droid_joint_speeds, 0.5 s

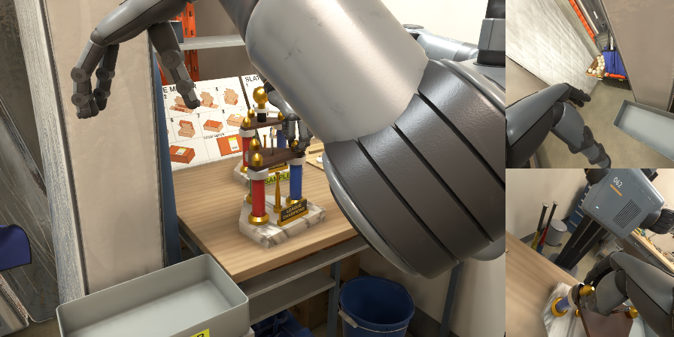R joints 92 42 -74 88 136 -100 -101, 474 -25 196, 0 1 -100, -98 18 1, 19, tips 17 29 124, 25 65 125, 6 64 124, -13 40 65. L joints 100 147 -60 124 -84 100 -132, 291 441 408, 0 -1 -100, -64 -77 1, 96, tips 17 13 122, 29 -106 123, 6 -107 125, -18 -107 121. Torso joints 604. Base. Camera -162 645 509, 71 -59 -38, -65 -76 -3

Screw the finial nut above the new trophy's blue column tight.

[0.00, 0.42, -0.09, 0.40, 0.07, 0.77, 0.87, 0.97, -0.001, 0.005, -0.003, 0.000, -0.004, -0.003, 0.000, -0.002, 0.000, 0.000, 0.000, -0.008, 0.00, 0.00, 0.00, 0.00, 0.00, 0.00, 0.00, 0.00, 0.000, 0.000, 0.000, 0.000, 0.000, 0.000, 0.000, 0.000, 0.000, 0.000, 0.000, 0.000, -0.001, 0.000, 0.000, 0.000]
